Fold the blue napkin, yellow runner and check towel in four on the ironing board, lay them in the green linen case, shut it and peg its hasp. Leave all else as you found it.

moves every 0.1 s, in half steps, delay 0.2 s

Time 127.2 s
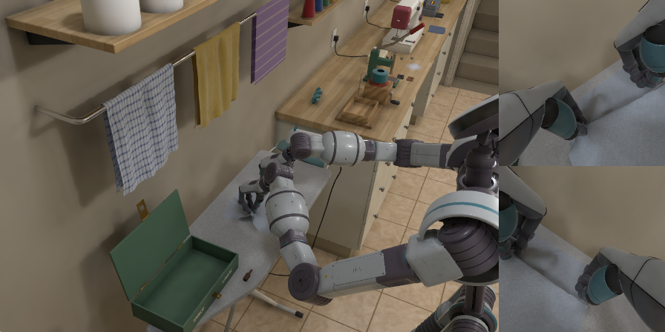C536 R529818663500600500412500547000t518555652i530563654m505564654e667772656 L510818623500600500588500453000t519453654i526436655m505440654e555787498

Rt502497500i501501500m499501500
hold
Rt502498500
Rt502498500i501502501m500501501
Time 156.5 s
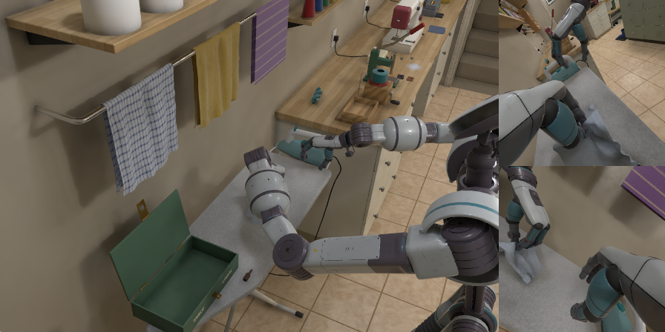C536 R575795674473595515416469544060t521518653i530598655m505598654e727751663 L532805634499600500450500414000t522458651i528439653m507444652e541765505

hold
hold
hold
hold
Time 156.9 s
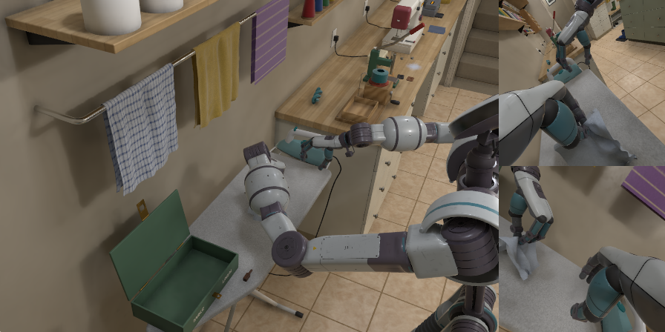C536 R575795674473595515416469544060t521518653i530598655m505598654e727751663 L532802634500600500450500414000t522458651i528439653m507444652e541763506

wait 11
L498482501504486501500e491498481
L491466502510474503500e487500467
L481456501513462504500e486504456
L473460498515456505500
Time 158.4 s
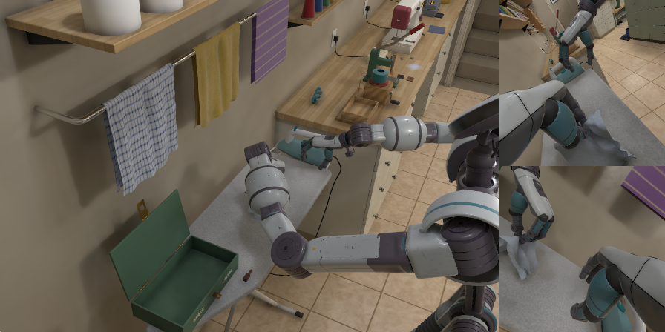C536 R575795674473595515416469544060t521518653i530598655m505598654e727751663 L532801635499600501453500412000t522458651i528439653m507444652e540763505

L461476499517454505500
L447490497519454506500
L441498495519452506500
L439498494519452506500
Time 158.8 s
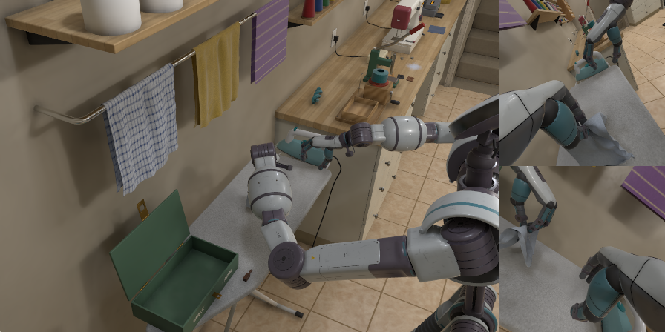C536 R575795674473595515416469544060t521518653i530598655m505598654e727751663 L524792635494599511484510402000t522458651i528439653m507444652e538765496

L439500494517452505500i501512495
L439502494517452507500
L441502495519452508500
L440502497519452508500
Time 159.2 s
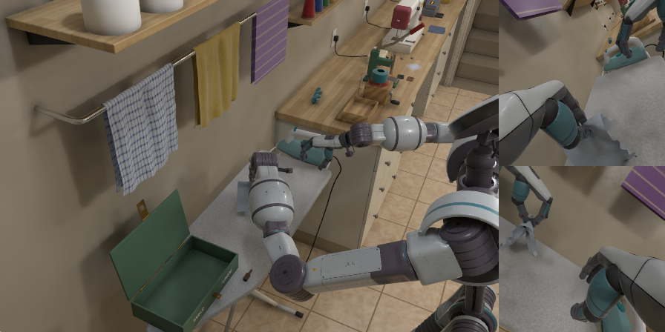C536 R575795674473595515416469544060t521518653i530598655m505598654e727751663 L511792634486597520518522404000t522458651i529439653m507444652e539771489

L439502496517452507500i499512495
L439502496517452507500
L439504496516452509500t502481494
L440504497516452509500e536534532
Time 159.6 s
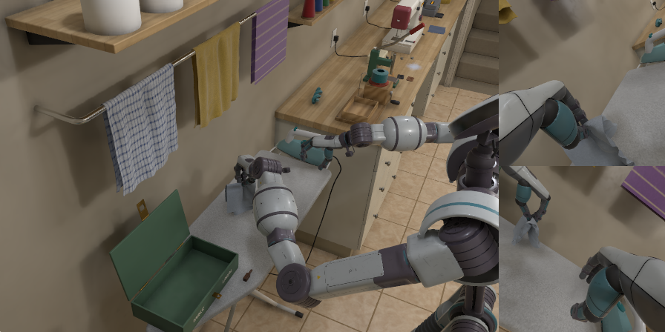C536 R575795674473595515416469544060t521518653i530598655m505598654e727751663 L498791634475593525547535419000t522458652i529440653m507444652e544778489

L440502497516450509500e536528540
L442502497515452507500i500513494
L452504498513460506500
L463504499508468507500
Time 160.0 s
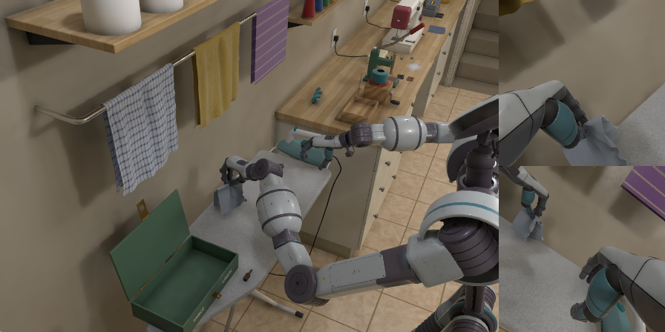C536 R575795674473595515416469544060t521518653i530598655m505598654e727751663 L485791633463589526569545444000t522458652i529440653m507444652e551785495

L477502499505480506500
hold
hold
hold
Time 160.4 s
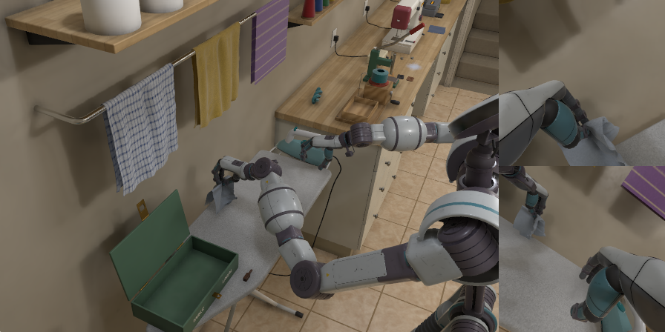C536 R575795674473595515416469544060t521518653i530598655m505598654e727751663 L478791633456587524577550460000t522457652i531440653m507444652e556787502

hold
hold
hold
L500514500501500502500
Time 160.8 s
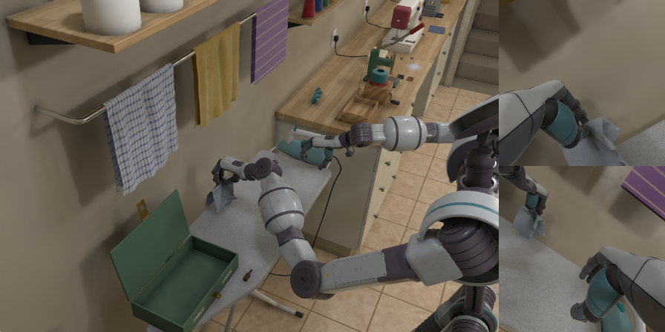C536 R575795674473595515416469544060t521518653i530598655m505598654e727751663 L478792633456586523577550460000t522457652i531440653m507444652e557787502

L498530499502500507500
L498544499503502509500
L500548500505502512500
L507546496505500510500e518524480
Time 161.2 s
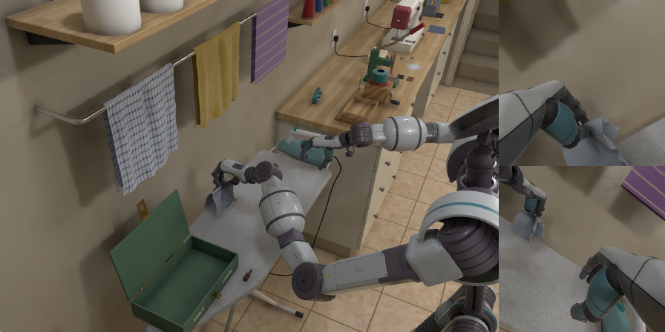C536 R575795674473595515416469544060t521518653i530598655m505598654e727751663 L478796633453585524575553461000t522457652i531440653m507444652e558789502

L520544489504500507500
L527538485504500507500
L532540483505500506500
L532540483503500505500
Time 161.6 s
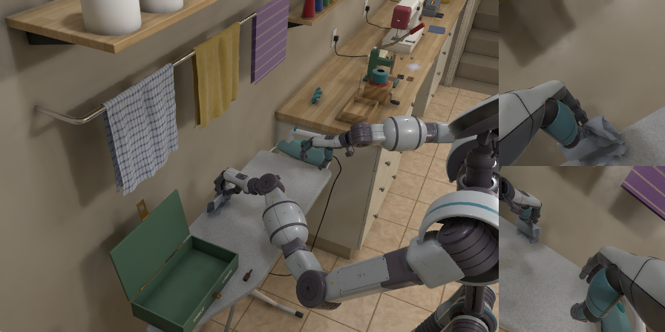C536 R574795674473595515416469544060t521518653i530598655m505598654e727751663 L480804632448581527571559462000t522457652i531440653m507444652e561794498

L532536484503500505500
L532540484503500505500
L532540484503500505500e522524475
L532536484
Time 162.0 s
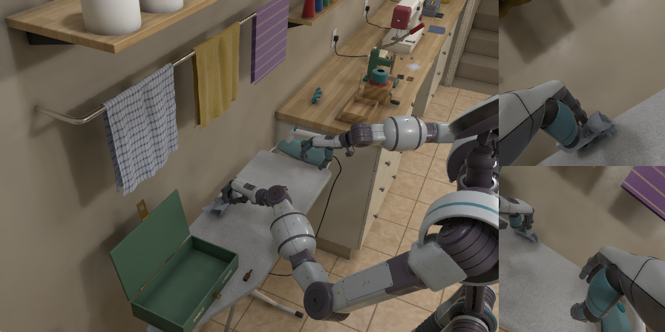C536 R575795674473595515416469544060t521518653i530598655m505598654e727751663 L487812628445578529569562464000t522457652i531440653m507444652e567801493

L530530484501500502500
L527530485
L525522487
L522516490
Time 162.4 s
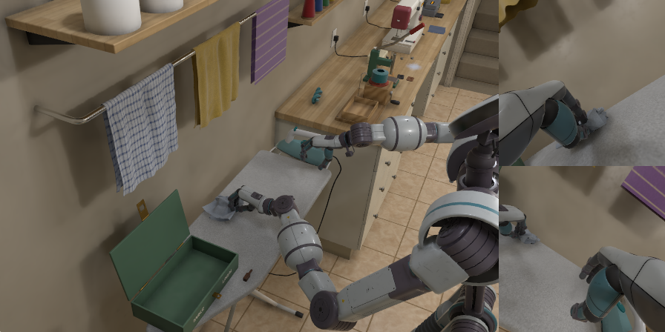C536 R575795674473595515416469544060t521518653i530598655m505598654e727751663 L493819625443577530568564464000t522457652i531440653m507444652e572806488

L515512492i498512495
Lt501487496i498505497m499497500
L498498501t500498499i499491500m499488501
L494494505t500506502i500485502m499482502
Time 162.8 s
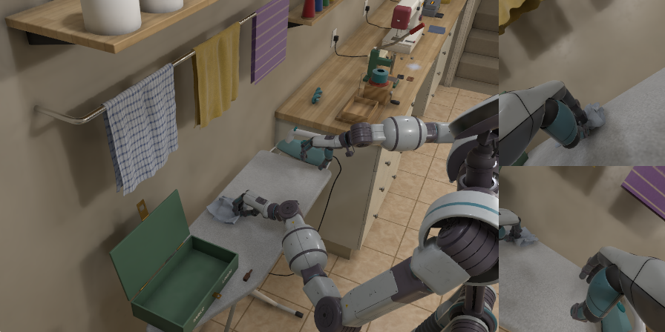C536 R575795674473595515416469544060t521518653i530598655m505598654e727751663 L497823623443577530568564464000t522457652i531440653m507444652e575808485

L494494505t500509502i501481502m500486501
L495496503i500487501m500487502
L493494502i500494500m500492501
L495496503i500499500
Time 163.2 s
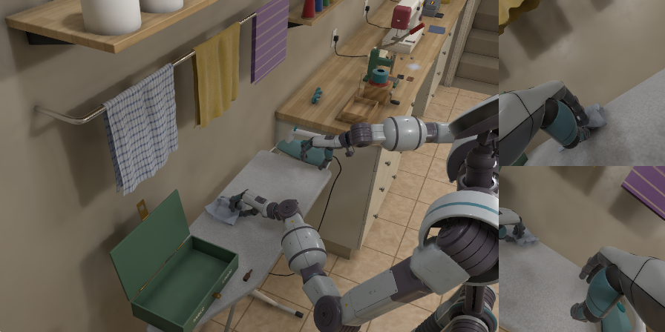C536 R575795674473595515416469544060t521518653i530598655m505598654e727751663 L496822624443577530568564464018t521462653i530422655m506426654e575808485

L499496502
L510494495
L520490487
L532486483e504508480
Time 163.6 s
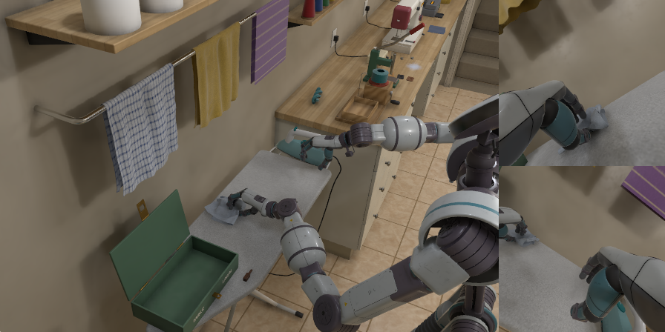C536 R575795674473595515416469544060t521518653i530598655m505598654e727751663 L495821624443577530568564464024t521464653i530419655m506420655e574808486

L537480482t500501500i500499500m500499500e504508478
L537474475497500497500t500505500i500496500m500496500e502506478
L532468470496500493500t500508500i500492500m500492500e499502477
L524456461493500488500t500510500i500490500m500490500e488496476
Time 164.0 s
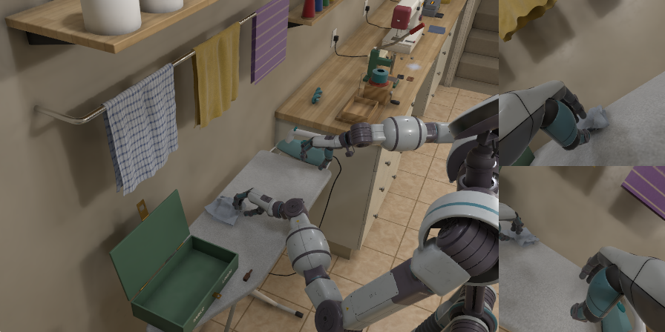C536 R575795674473595515416469544060t521518653i530598655m505598654e727751663 L502817620443577530568564464025t521465653i530419655m506419655e576809482

L518446455491498483500t500511500i500489500m500489500e479490479
L515440450488498478500t500510500i500490500m500490500
L517440451487500475500
L515448458487500480500
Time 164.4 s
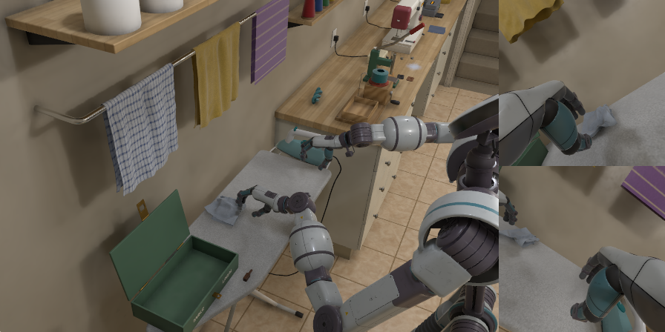C536 R575795674473595514416469544060t521518653i530598655m505598654e727751663 L507808612451583526574556462050t521477653i530407655m506407655e574809477

L509462469492500485500
L505480483494500492500
L502492494
hold
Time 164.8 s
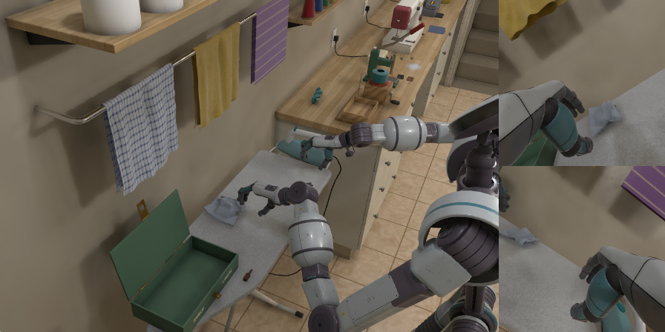C536 R575795674473595515416469544060t521518653i530598655m505598654e727751663 L511799603462590520580543458059t521482653i530402655m506402655e570806475

hold
hold
Li500499500
Lt519493501i501488499m500494501
Lt552466492i502466495m500475503
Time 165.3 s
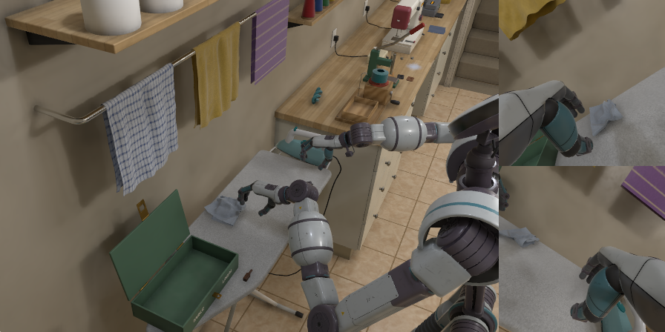C536 R575795674473595515416469544060t521518653i530598655m505598654e727751663 L511799603462591519580542458059t521482653i530402655m506402655e569806475

Lt565438473i505442481m500447496
Lt545420452i506438468m500427478
Lt496419444i505458472m501445476
Lt482448462m501471482
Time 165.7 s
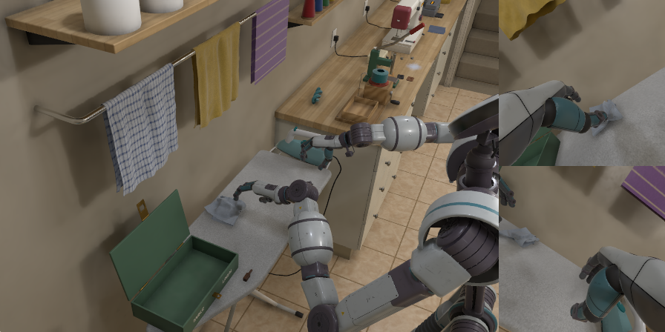C536 R575795674473595515416469544060t521518653i530598655m505598654e727751663 L511799603462591519580542458061t573451646i532366649m506374657e569806476

Lt484477483i501494493m500488489
Lt493494496m500491491
L499504504t499500501
L494520519501500498500t500500501
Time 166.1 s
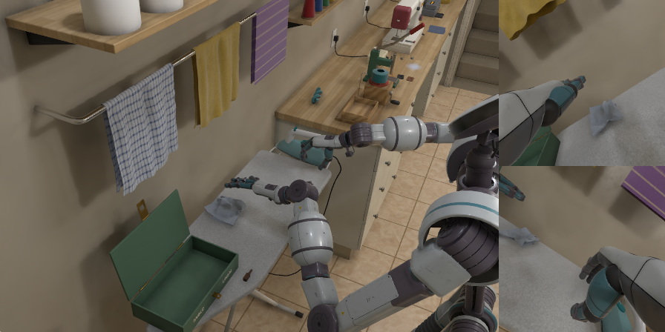C536 R575795674473595515416469544060t521518653i530598655m505598654e727751663 L511799603462591519580542458033t576373591i537324621m506315631e569806476

L489540536e504498522
L484560554e505498533
L481570563t499500500
L481576570501500498500t498499500
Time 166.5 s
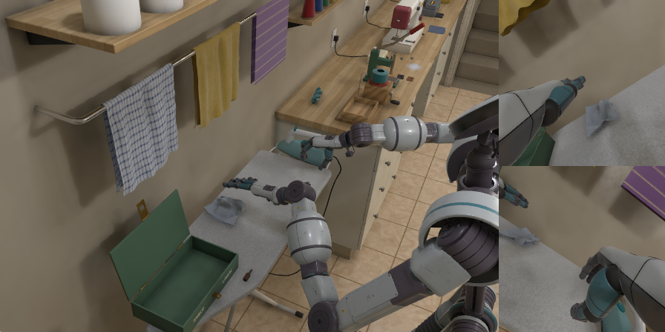C536 R575795674473595515416469544060t521518653i530598655m505598654e727751663 L510803607463591519581542458036t575373592i537323619m506311626e569806478

L479574569t498499500
L480572565t498499500
L485574556t500500499e510494543
L490566539502502501500t499500500
